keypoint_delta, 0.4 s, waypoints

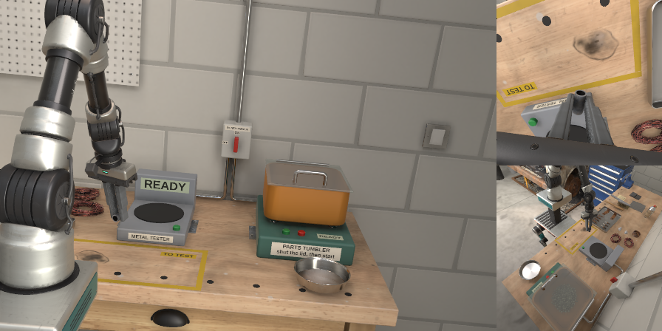R -303 592 1371, 11 97 23, -91 1 42, 20. Camera 695, 3 29 96, 100 -10 0

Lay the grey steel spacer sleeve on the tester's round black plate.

R572498643479501512513501494
